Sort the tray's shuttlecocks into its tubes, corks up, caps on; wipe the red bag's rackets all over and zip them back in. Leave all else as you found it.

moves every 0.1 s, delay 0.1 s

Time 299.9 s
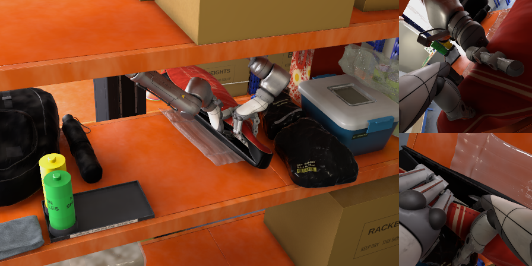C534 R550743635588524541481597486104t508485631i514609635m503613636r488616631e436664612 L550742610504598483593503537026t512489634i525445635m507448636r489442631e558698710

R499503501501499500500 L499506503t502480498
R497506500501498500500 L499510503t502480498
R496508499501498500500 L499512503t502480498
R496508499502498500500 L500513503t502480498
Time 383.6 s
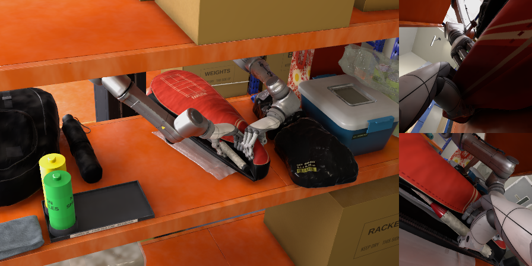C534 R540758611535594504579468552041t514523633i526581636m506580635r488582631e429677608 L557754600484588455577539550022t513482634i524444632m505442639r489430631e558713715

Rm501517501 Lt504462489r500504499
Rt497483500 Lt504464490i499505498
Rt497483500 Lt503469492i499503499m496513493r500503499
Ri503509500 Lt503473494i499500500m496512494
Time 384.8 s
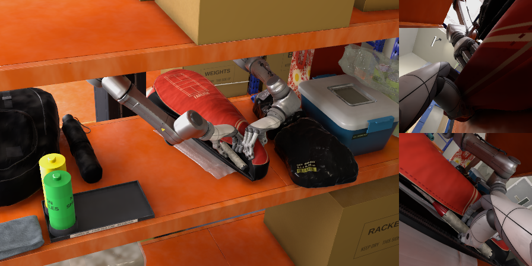C534 R540759612536593505578467552026t515530634i524571634m505572634r488576631e429679608 L557754600484587454577540549026t513484634i524443633m507441640r489430632e558713715

Rt499492500i502508501m502507502 Lt504462490i499507497m498517491
Ri502509502m502508502 Lt503468492i500504499m496515492r500503499
Rt499491501i502509502 Lt503473494i500501500m496513493r500502500
Rt498491501i502510502m503509503r500501500 Lt502477495i500499500m500512493
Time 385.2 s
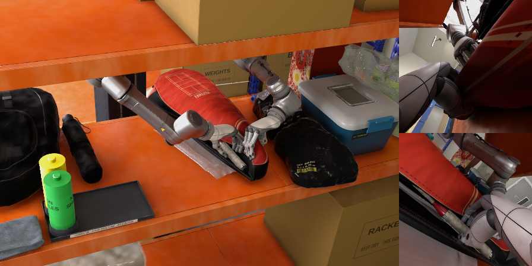C534 R540759612536593505579467552027t515529634i524572635m506573634r489576632e429679608 L557754600484587454577540549018t514479634i523447632m506442639r489432631e558713715

R501509505t498490501i502510502 Lt502481497i500497501m499511494r500501500
Rt498490500i502510501m503510503 Lt502484498i500496502m499511495
Rt498489500i502511501 Lt502485498i501496502m499511495
Rt498488500 Lt502484498
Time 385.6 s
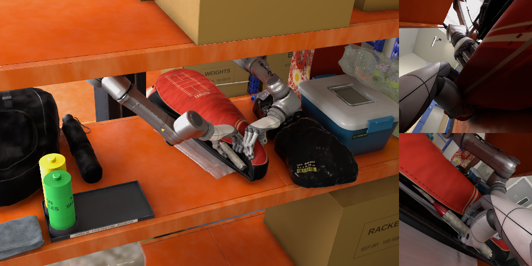C534 R540759611536593505579467552029t515529634i525574635m507574635r489576632e429679608 L557753600484587454577540549026t513484635i524443634m508441639r489431631e558713715

Rm502509502 Lt502483498i500498500
Rt498487501i502510501m502509502 Lt503478497i500501499
Rm502510502 Lt503472495i499504498m498513493
Rt498487501i502511501 Lt504464493i499508497m498516492r499503499
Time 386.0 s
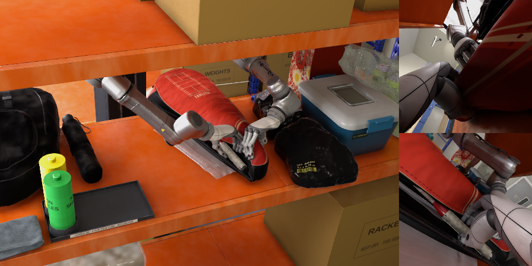C534 R540759611536593505579467552030t515528634i525575635m507575635r489576632e429679608 L557753600484587454577540549029t513486635i524441634m508441639r489431631e558713715

Rt498486501 Lt505460490i499509496m497517491r499504499
Lt505460490
Lt504464491i499505498
Rt498486501i502512502 Lt504467492i499503499m502514493
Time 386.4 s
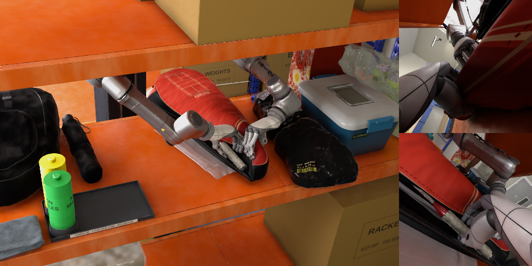C534 R540759611536593505579467552030t515528634i525574635m507574635r489577632e429679608 L557754600484587454577540549019t513481634i524447631m503443638r488433631e558713715

Rt498485501i502513502m501511503 Lt503469493i499501500
Lt503472494i500499500m502513494
Rt497485500m501512502 Lt502477496i500498501m499512494
Ri502513501 Lt502480497i501497502m498511495r500501500
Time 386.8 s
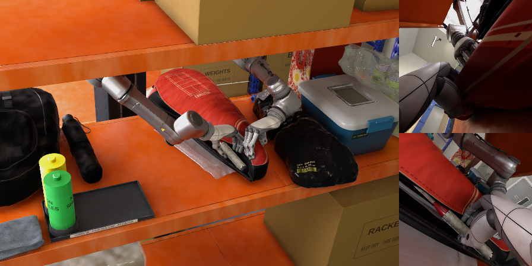C534 R540759611536593505579467552031t515527634i525574635m506575635r489577632e429679608 L557754600484587454577540549021t513481635i523446632m508442639r488433631e558713715

Rt497484500 Lt502483498i501496502m498510495
Ri502513501 Lt502484498i501496501
Lt502485498i500496500m498510495
Rt497484500i502513501 Lt502483498i500498500
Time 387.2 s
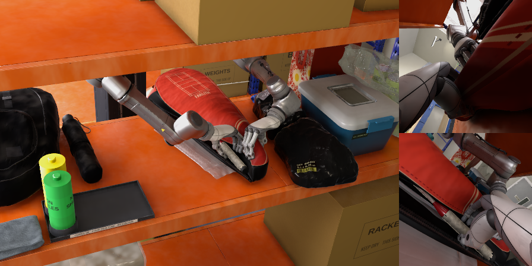C534 R540760611536593505579467552032t515527634i525575635m506575635r489577632e429679608 L557753600484587454577540549029t513486635i524441634m508441639r488432632e558713715

Lt503477498i500501500m498512495
Rt497483500 Lt504469495i499506498m498514493r500503499
Lt505458490i498511495m497517491r500505498
Lt505457489i498511496m497518491
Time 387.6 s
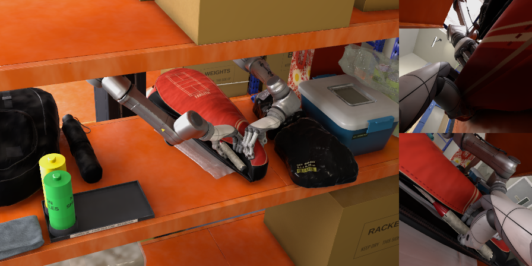C534 R540760611536593505579467552033t515527634i525575635m506575635r489577632e429679608 L557753600484587454577540549026t513485635i524444633m508441639r488432632e558713715

Rt497484501m502512503 Lt504461490i499506498m498517492r500504499
Ri502514502 Lt504464491i500503499m502515493
Lt503468492i500501499m503513493
Rt497485500 Lt503471494i501500500m502512494
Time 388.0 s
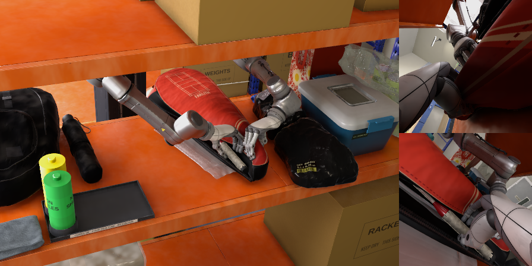C534 R540759611536593505579467552032t515526634i525575635m506575635r489577632e429679608 L557754600484587454578540549020t513481635i523447632m507443639r488434631e558713715

Lt502477496i501497501m498511494
Ri502515501 Lt502481497i501496502m498510495r500501500
Lt502484498i501495502m498510495
Rm502512502 Lt502485498i501495501m498510495
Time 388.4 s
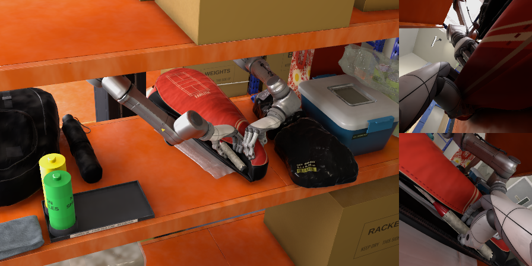C534 R540759611536593505579467552032t515527634i525575636m506575636r489577632e429679608 L557753600484587454577540549025t513484635i524444633m508441639r489433632e558713715

Rm502512502 Lt502483498i500497501
Lt503479498i500499500
Lt503473496i499504499m498512494r500503499
Lt504463493i499509497m498515493r500504499
Lt505459490i498510496m498516492r500505498
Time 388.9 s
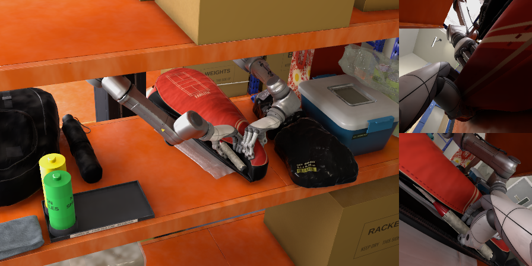C534 R540760611536593505579467552033t515527634i525576636m506576636r489577632e429679608 L557753600484587454577540549029t512487635i524441634m507441639r489433632e558713715

Lt505459490m499516492
Lt504464491i499504498
Rm502511502 Lt504468492i500502499m501513493r500502499
Lt503470493i500501499
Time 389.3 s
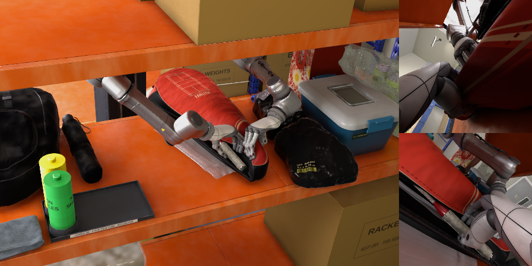C534 R540759611536593505579467552032t515527634i525575635m506576635r489577632e429679608 L557754600484587454578540549020t513482635i523447632m506443638r489434631e558713715

Lt503475495i501499500m500512494r500501500
Lt502479497i501497502m499511495r500501500
Rt497485501 Lt502482497i501495502m498510495
Lt502484498i500495502m498510495r500501500
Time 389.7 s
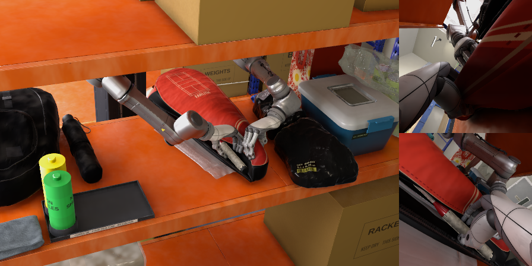C534 R540759611536593505579467552032t515527634i525575635m506576635r489577632e429679608 L557753600484587454577540549025t513484635i524444633m508441639r489433631e558713715

Lt502484498i500496501
Lt502480498i500499500
Lt503472496i500504499m498513494r500503499
Lt504463493i499509497m498515493r500504499
Lt505458490i498510496m498517492
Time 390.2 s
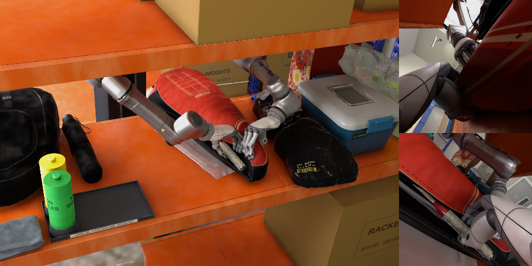C534 R540760611536593505579467552033t515527634i525576635m506576635r489577632e429679608 L557753600484587454577540549029t512486635i524441634m507441639r489433632e558713715

Lt504462491i499506497
Lt504467493i500503499m499514493
R501509506 Lt503474495i501499500m499512494
R500510507498498503500t497484500 Lt502478496i500497501m498511494r499502499
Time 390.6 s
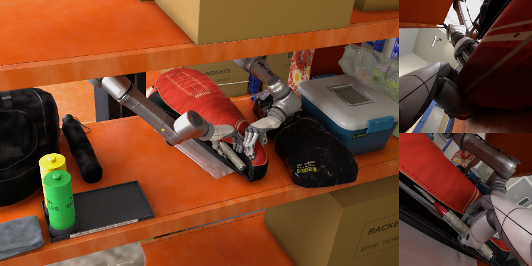C534 R540759611536593505579467552033t515527634i525575635m506576635r489577632e429679608 L557754600484587454577540549021t513482635i523447632m508442639r489434631e558713715

R500511508496498505500i503514502 Lt502481497i500496501m498510495
R499512510495498506500i503514502 Lt502483498i500495502r500501500
R498512510495498506500m503510502 Lt502482498
R498512509496498505500 Lt503478497i501500500r500501500
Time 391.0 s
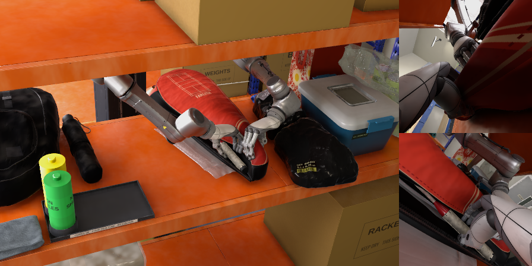C534 R540760612532595501580472553033t515527634i525576636m506576635r489577632e431676608 L557754600484587454577540549027t513485635i524442633m508442639r489433631e558713715

Lt503475496i500502499m498512495r499502499
R499513507 Lt503473496i500503499
Ri504512500m503509502 Lt503471495i499504499m498513494
Lt504469494i499504499
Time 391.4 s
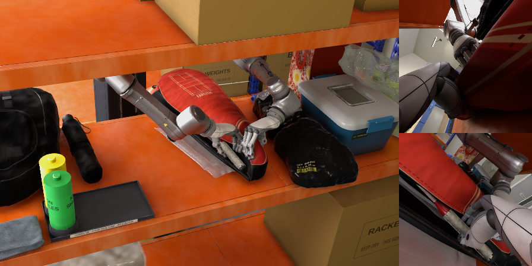C534 R540760612531595499581474553033t515527634i524577636m506576635r489577632e431675609 L557754600483587454577541549026t513485635i524443633m508442639r489433631e558714715

Lt503470494
Ri504512501 Lt503471495i500501500
Rt499493501i502506501m501504502r500498500 Lt503474496i500499500
Rt500502501i501498501m500497501r500494500 Lt503475496m497512494
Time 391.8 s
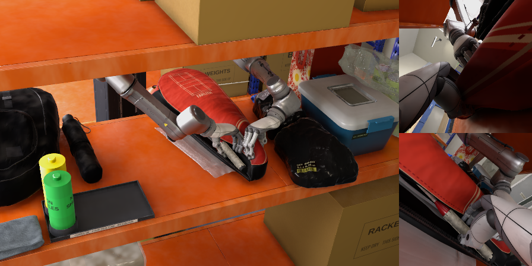C534 R540760612530595499581475553033t515527634i525576635m506575635r489577632e432674609 L557754600484587454577540549023t513483635i523446633m509442639r489433631e558713715

Rt501504500i500497500m500496500 Lt503476496i500499500
Rt500499500i501496500m501496500r500494500 Lt503477496i500499500r500502499
R499512506499498503500i501501501m501497501r500494500 Lt502477496
Rt500502500i501501501m501502501r500496500 Lt503475496i500501500
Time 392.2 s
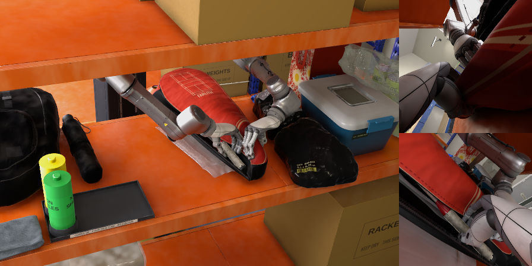C534 R540760613530595499580475554024t515529634i524571635m506569634r489570632e432674609 L557753600484587454578540549024t513483635i523444633m508441639r489432631e558713715

R499512505t502519495i500493498m500499499 Lt503473495i500502499m498514493
Rt504536487i499483494m500493497r500499500 Lt503472494
Rt506547477i499475490m500489495r500498500 Lt503473495
Rt506545478 Lt503474495
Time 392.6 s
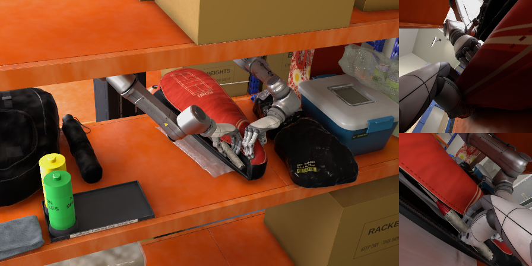C534 R539760613530596499580476554022t515531634i523570635m506568634r489566632e432674609 L557753600484587454578540549022t513482634i523445632m508441639r489432631e558713715

Rt506545478i498475490m500488496 Lt503474495
Rt506545478i497474490r500499500 Lt503474495
Rt506545477m499487495 Lt503474495
Rt506545477i498473489r500498500 Lt503474495
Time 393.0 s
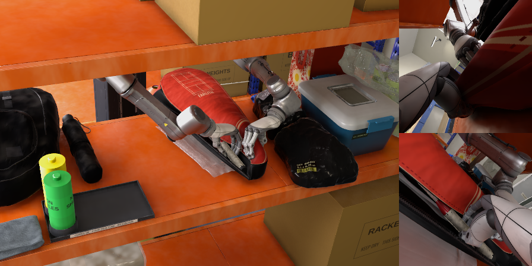C534 R539760613530595499580475554020t516533634i523571635m506568634r489565632e432674609 L557753600484587454578540549022t513481634i523445632m508441639r489432631e558713715

Rt506545477m500486495 Lt503474495
Rt506545477r500493497 Lt503474495
Rt506545477 Lt503474495
Rt506545477 Lt503474495
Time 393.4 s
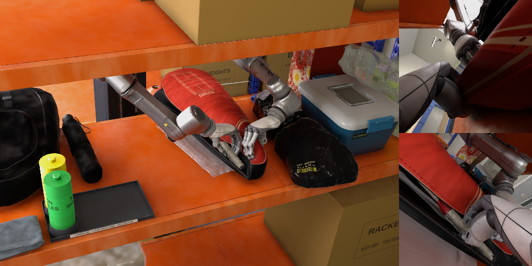C534 R539760613530595499580475555020t516533634i521571635m506567634r488563632e432674609 L557753600484587454578540548022t513481634i523445632m508441639r489432631e558713714

Rt506546477 Lt503474495
Rt506546477 Lt503474495
Rt506546477 Lt503474495
R500509504t506546477 Lt503474495
R500504504499500502500t506546477 Lt503474495
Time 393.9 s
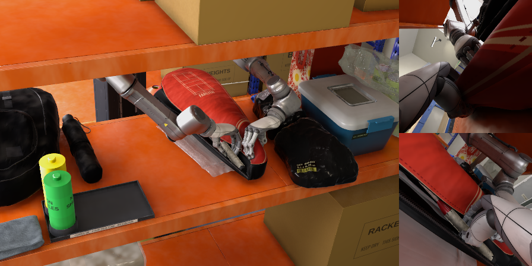C534 R539760613530595499580475555020t516533634i521570635m506567634r488562631e432674609 L557753600484587454578540548022t513481634i523445632m508441639r489432631e558713714

R499499504498500501500t506546477 Lt503474495
R498494503497500500500t506546476 Lt503475495
R498489503497500500500t506546476i500473489 Lt502476495i500501500r500502500
R498485503497500499500t506546476m500486494 Lt502478495r500501500
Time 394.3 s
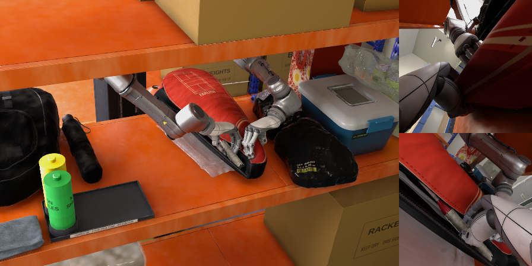C534 R539758613531595497580476555020t516532634i521570635m506567635r488561630e430673609 L557753600483587454578540548020t514479634i524445632m508441639r489432631e558713715

R497482503497500499500t506547476 Lt502479496i500501500m498513494r500501500
R495480503497500499500t506545478i502474490 Lt502480496i500501500
R494478503496501498500t506542479m500487494 Lt502481497i500501500
R491477503496502498500t506543478i501474490 Lt502482497i500501500
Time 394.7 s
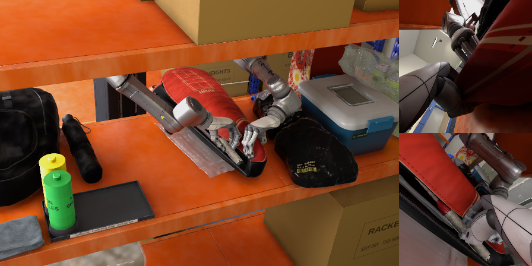C534 R537753612532595492581478554017t516535634i523569635m507566635r488559630e427669609 L556752599483587453578541548020t514478634i524443633m508440639r489433631e558713715

R486478503497502499500t506545477i497474489m499486493 Lt502483497i500501500
R479486496498504499500t503526485i496483492m499494498r500499500 Lt502483497
R474494492499507500500t502524486i496480491m500496499 Lt502484498i500503499m498514494
R471497489500508500500t497486507i502501501m501507505r500502502 Lt502484498
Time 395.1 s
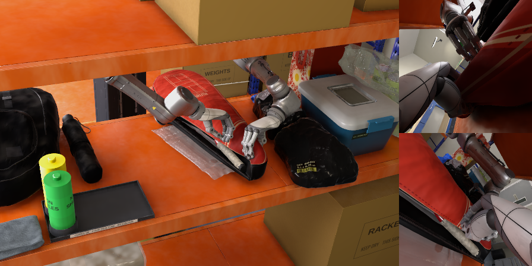C534 R530746611533593486583478551000t520556627i525562634m506554630r489557629e418664609 L557753599483587453577541548023t514479634i524439635m508439640r489432631e558713715

R471497490500508500500t497488507i498499501m501504505r500500502 Lt502484498i500503499
R475497492500507500500t498490506i497498501r500499502 Lt502484497
R486497496500504500500t499497503m500498502r500497501 Lt502483497m497514493
Ri500496501 Lt502482497i499504498
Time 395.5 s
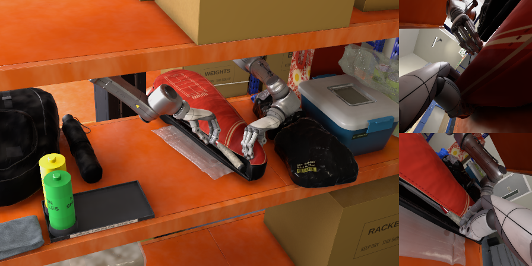C534 R519745607531593483588478541000t518545634i525561635m507557635r489557631e405664610 L557753599484587453577541549026t513481635i525438635m509438640r489431632e558713715

Rt500501500i500496500m500498500 Lt502479497i499506498m498515493
Ri500495500 L499499502500500500500t503475495i499508497m498517492r500503499
Rt501514495i499493497m500495498 Lt503475495
R499499501t503527488i497487494m499492496 Lt502476495
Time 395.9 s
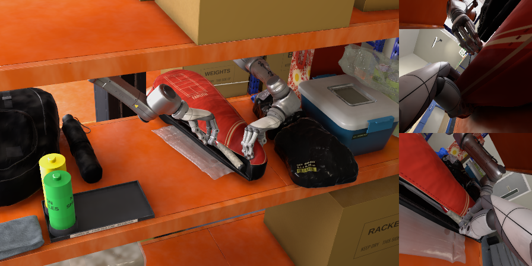C534 R519745607531593483589478541000t518545635i525557636m507556636r489556632e404663610 L557753599483587453577541548024t514479634i524438635m507438640r489431631e558713715

Rt504530485i497486492m499491495 Lt502477495
Rt504532483i496482491m499490495 Lt502477495
Rt507534479i496479489m499490495 Lt502477495
Rt506526485i495484492m499494496 Lt502477495i499508497m500516492
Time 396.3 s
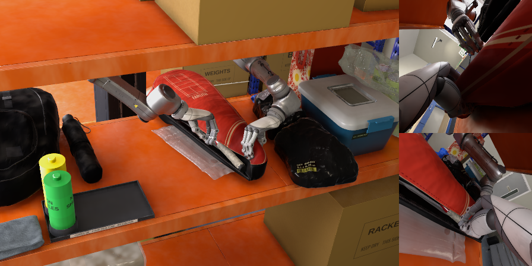C534 R518745607531593483589478541000t519555631i529557635m506549632r489556632e404663610 L556753599483587453577541548023t514478634i524439635m506439640r489432631e558713715

Rt504516489i494492497m500499499 Lt502477495
Rt499497500i498502502m501512505r500494495 Lt502477495
Rt494470506i500529504m501536509r501483477 Lt502477495
Rt490444506i500546500m501553507r501483455 Lt502477495
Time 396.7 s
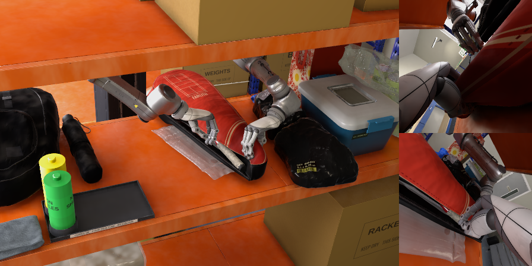C534 R518745607531593483589478541000t520556630i528563638m506551633r489551628e404663610 L556753599483587453577541548023t514478634i524439635m508439640r489432631e558713715

Rt489436501i501544496m501550501r501494452 Lt502477495
Rt494459497i498525495m501529498r500505466 Lt502477495
Ri498511497m500516497 Lt502477495
Rt499493499i498507498m500508499r500503495 Lt502477495
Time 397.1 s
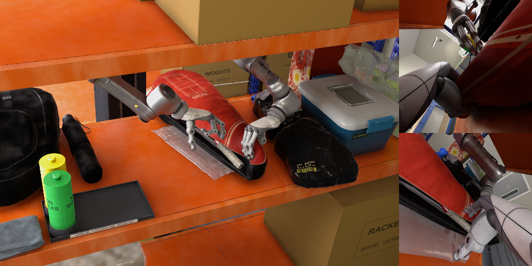C534 R518745607531593483589478541097t509493633i528607637m507606637r489542574e404663610 L556753599483587453577541548022t514478634i524439635m508439640r489432631e558713715

Rt500497500m500505499 Lt502477495
Rt500501501i499501500m500501500 Lt502478496i499507498
Rt501509501i499497501m500496500 Lt502479496
Rt502513501i500493501m500492500 Lt502479496i499506498
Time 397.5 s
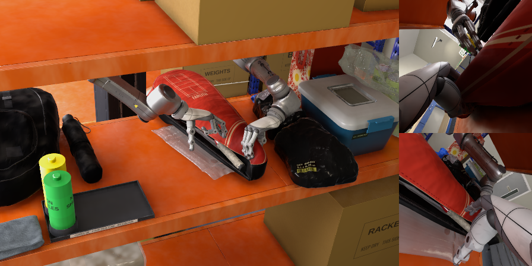C534 R518745607531593483589478541104t509490633i526612635m507612636r489543572e404663610 L556753599483587453577541548023t514478634i525439635m508439640r489432631e558713715

Rt502512500i500490500m500490499 Lt502481496i499505498m498515493
Rt502509500i500490500m500489500 Lt502482497
Rt501509500i500491499m500489500 Lt502482497i499504498
Rt502510500i500491500m500489500 Lt502482497i500505498
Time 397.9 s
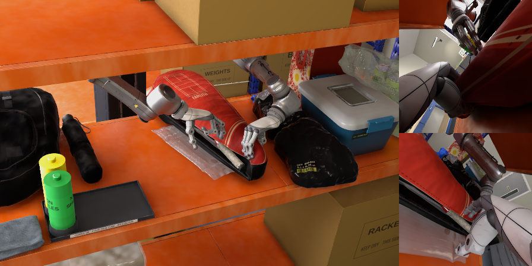C534 R518745607531593483589478541079t511505634i526600636m507599635r489543572e404663610 L556753599483587453577541548024t514479634i524439635m507439640r489432631e558713715

Rt502511500i500490500m500489500 Lt502480496i500506498
Rt502511500i500490500m500489500 Lt502478496i499507498
Rt502510500i500489500m500489500 Lt502477495i499507497
Rt501509500i500489500m500489500 Lt502478495
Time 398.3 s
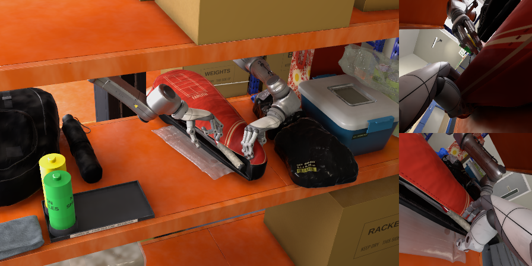C534 R518745607531593483589478541052t513518634i526587636m507585636r489543572e404663610 L556753599483587453577541548024t514479634i524439635m507439640r489432631e558713715

Rt501508500i500489500m500489500 Lt502478496
Rt501508500i500489500m500489500 Lt502478495m499516492
Rt501509500i500489500m500495500 Lt502476495i499508497
Rt501507500i500494500m500495500 Lt502476495
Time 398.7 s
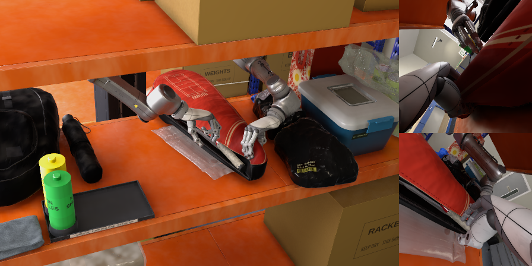C534 R518745607531593483589478541028t515528634i526573636m507571636r489543572e404663610 L556753599483587453577541548023t514478634i524439634m507439640r489432631e558713715

Rt500503500i500495500m500496500 Lt502476495
Ri500498500m500499500 Lt502477495
Rt501508498i499493498m500495498r500500498 Lt502477495
Rt500501500i500499500m500499500r500500499 Lt502477495
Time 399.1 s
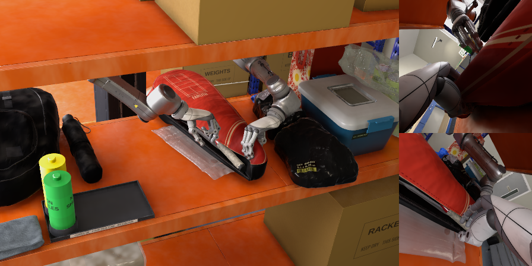C534 R518745607531593483589478541018t516533634i526567636m507568635r489543572e404663610 L556753599483587453577541548022t514478634i524439634m507439640r489432631e558713715

Rt500504499i499498499m500497499 Lt502478495
Rt499497501i500503501m500502501r500500501 Lt502478495
Rm500501500 Lt502478495
Lt502478495
Lt502478495
Lt502478495
Lt502478495
Lt502478495
Lt502478496i499507498
Lt502478496
Lt502478496
Lt502479496i499506498m499515493
